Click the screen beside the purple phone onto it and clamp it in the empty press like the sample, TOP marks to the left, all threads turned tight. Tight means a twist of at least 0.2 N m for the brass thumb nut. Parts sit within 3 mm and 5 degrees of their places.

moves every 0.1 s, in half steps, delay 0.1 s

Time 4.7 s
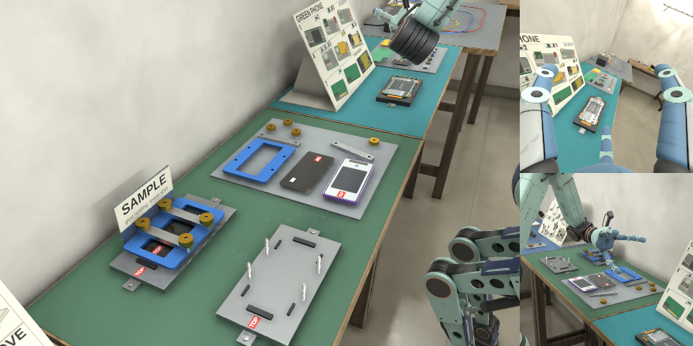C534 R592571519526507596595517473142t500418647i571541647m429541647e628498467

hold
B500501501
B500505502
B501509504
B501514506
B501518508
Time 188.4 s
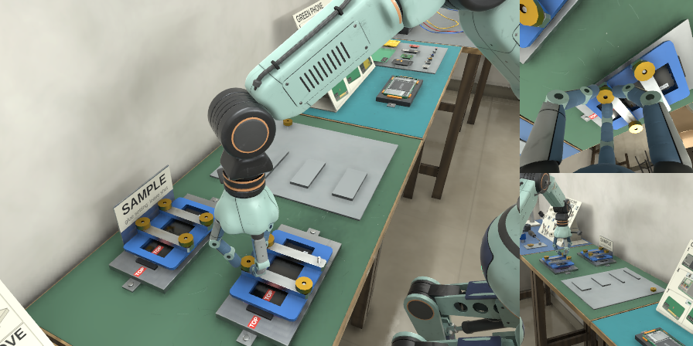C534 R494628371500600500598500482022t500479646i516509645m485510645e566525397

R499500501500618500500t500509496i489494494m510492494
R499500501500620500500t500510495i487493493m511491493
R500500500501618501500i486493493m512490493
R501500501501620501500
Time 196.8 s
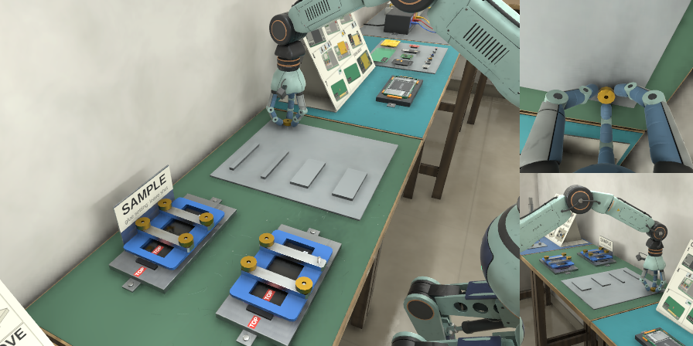C534 R516636513500600500428500570027t500478646i518511646m482510646e574538458

Rt500501500i498499500m502499500
Rt500505497i492495495m508495495
Rt500510494i486492491m514491491
R500500500m514492492
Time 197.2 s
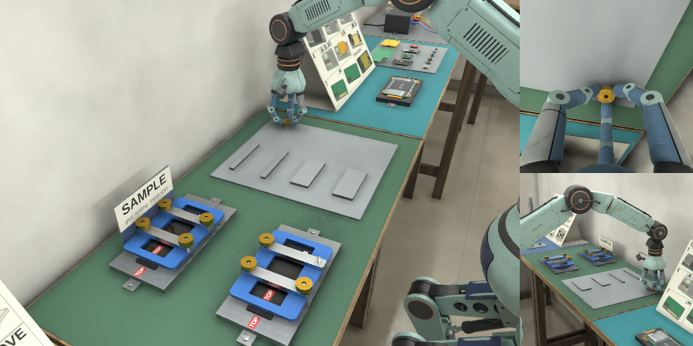C534 R516636513500600500428500570022t500480646i516509645m484509645e574538458

R500494500i487494493m513493493
R500486500
R500478500
R500474500
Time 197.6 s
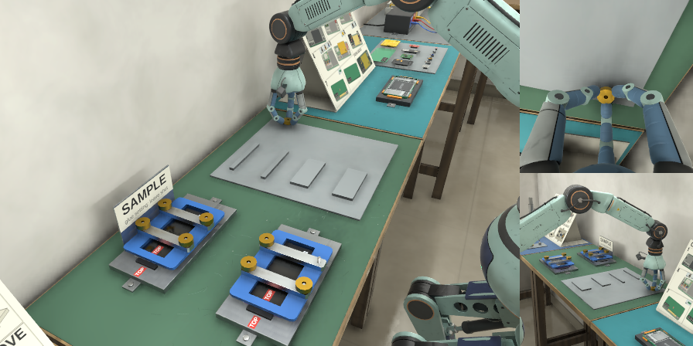C534 R516634513500600500428500570021t500480645i516509645m484509645e575538458

R500476500
R500482500
R500490500
hold
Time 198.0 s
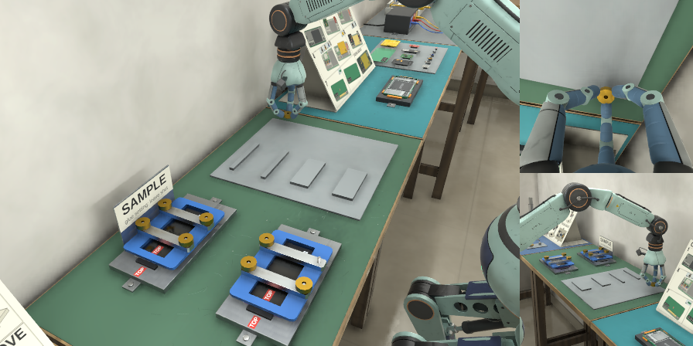C534 R516630513500600500428500570021t500480645i516509645m484509645e576536457

hold
hold
R502498485503488503500i487494494m512492494
R502492466504474507500
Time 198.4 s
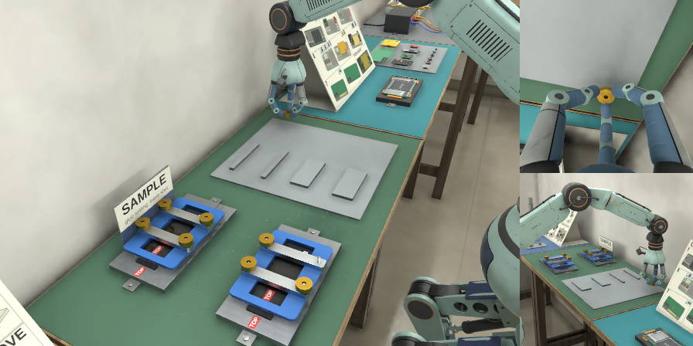C534 R516629513500600500427499569021t500480645i516509645m484509645e576536457

R503484446507458510500
R505482428511446512500
R507478413516434515500
R505476401521424514500
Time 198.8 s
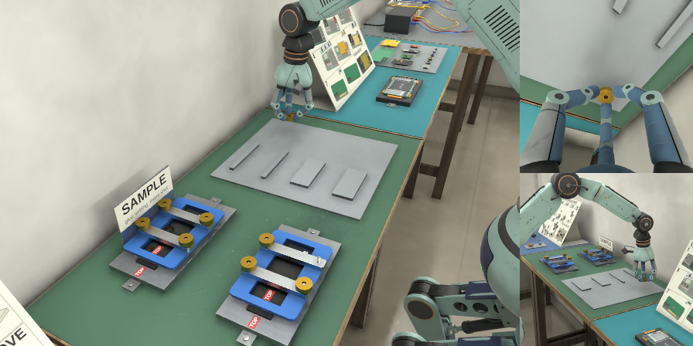C534 R517626500490599506409489540021t500481645i516509645m484509645e580524449

R506476397525422513500
R506478397525422510500
R508480396525420507500
R505484395525418501500
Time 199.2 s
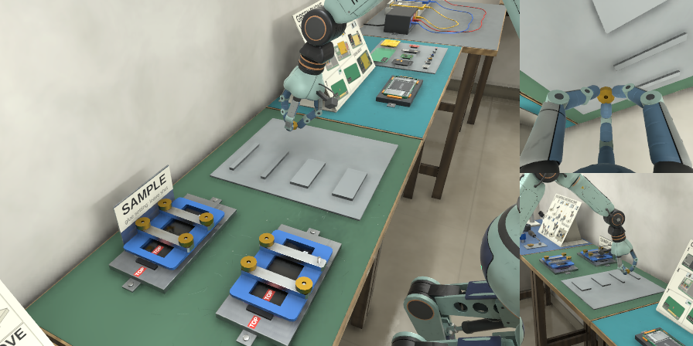C534 R518621478475596514405478479021t500481645i516509645m484509645e591510433

R505490398523416495500
R504496397520414490500
R504500397519412488500
R505500395519410488500
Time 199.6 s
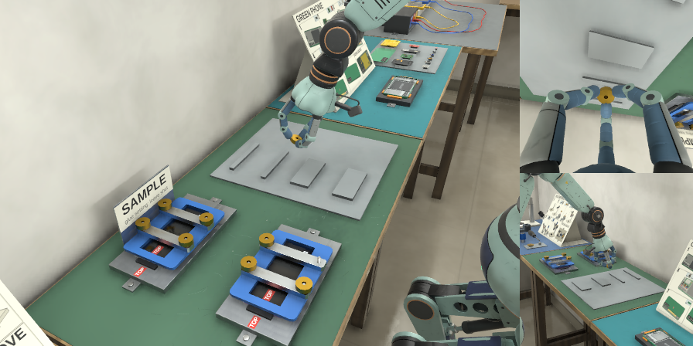C534 R519619455470594513437491423021t500481645i516509645m484509645e599503424

R505500398519412491500
R505502398517412492500
R504500397517412492500
R502500395520410492500
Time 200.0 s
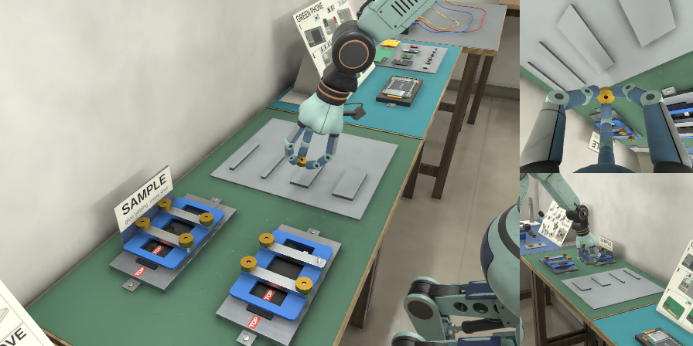C534 R520619429469595506508509401021t500481645i516509645m484509645e603501418

R504502397520410490500
R504502397520408487500
R501502394519408483500
R501502397515410478500
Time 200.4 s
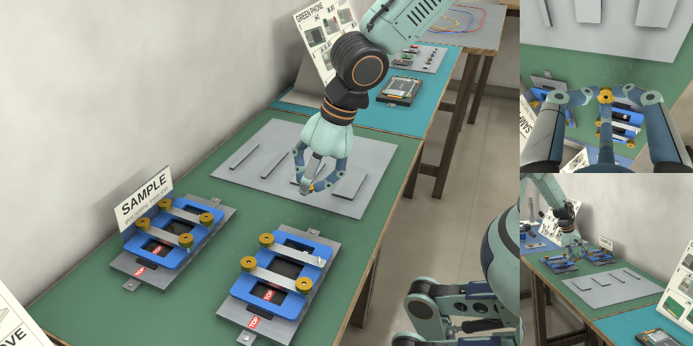C534 R521620406476597503570519431021t500481645i516509645m484509645e601501414

R501504397514408477500
R501504400511410476500
R502502409505418479500
R501502424502428482500
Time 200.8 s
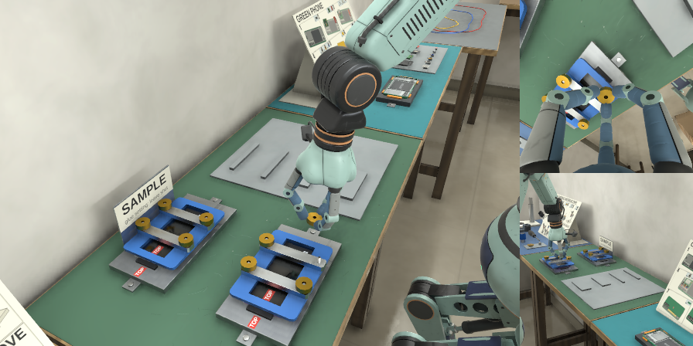C534 R522620387490599502598510484021t500481645i516509645m484509645e594504409

R500504438501442486500
R500506449499456490500
R500510470499474493500t500509496m513492493
R500514492499490496500
